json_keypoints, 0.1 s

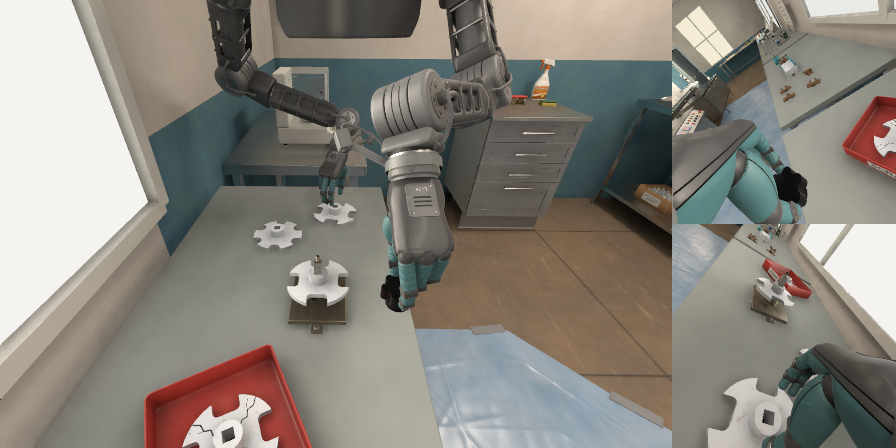R 44 -35 947, -1 -1 -100, 78 -62 0, 57, tips 15 11 124, 23 83 125, 6 83 125, -10 40 66. L 611 -60 1120, 0 -1 -100, -99 11 0, 19, tips 14 -22 124, 15 -68 125, 7 -45 62, -10 -43 56. Base. Camera 873 -196 1407, -82 16 -55, 19 98 0
{"right": {"points": [45.1, -34.4, 1067.5, 14.2, -11.1, 947.5, 74.6, -59.2, 947.5], "thumb": [15.1, 10.7, 124.3], "index": [23.1, 83.1, 125.4], "middle": [6.2, 82.8, 125.0], "ring": [-9.8, 40.1, 65.7]}, "left": {"points": [610.9, -59.8, 1239.8, 591.1, -58.4, 1119.8, 630.3, -62.6, 1119.8], "thumb": [14.4, -22.0, 124.3], "index": [14.6, -68.1, 124.9], "middle": [6.5, -44.8, 62.3], "ring": [-10.1, -43.5, 55.7]}, "base": [0.0, 0.0, 0.000]}

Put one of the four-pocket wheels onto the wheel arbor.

{"right": {"points": [47.1, -34.2, 1044.5, 16.2, -10.9, 924.5, 76.7, -59.1, 924.5], "thumb": [15.0, 11.0, 124.2], "index": [23.1, 82.9, 125.4], "middle": [6.2, 82.6, 125.0], "ring": [-9.9, 40.4, 65.1]}, "left": {"points": [611.0, -59.7, 1240.0, 598.6, -59.1, 1120.0, 623.2, -61.7, 1120.0], "thumb": [16.4, -43.1, 119.2], "index": [18.6, -48.1, 118.9], "middle": [6.5, -44.7, 62.2], "ring": [-10.1, -42.8, 55.6]}, "base": [-0.2, 0.0, 0.000]}
